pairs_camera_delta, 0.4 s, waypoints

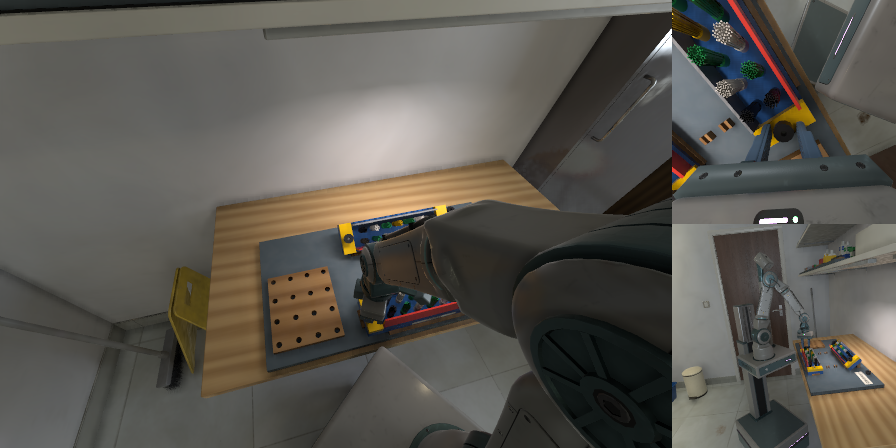R 84 207 606, 0 64 77, -25 74 -62, 35. Base. Head 40 50. Camera 670, 0 -64 -77

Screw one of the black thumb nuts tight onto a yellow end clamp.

position x=-1 y=-1 z=+0 rotation rx=+0.1 ry=-28.2 rz=-33.9 | base forward=+0 left=+0 turn_left=-0.1 | head pan=-0.2 tilt=+0.0
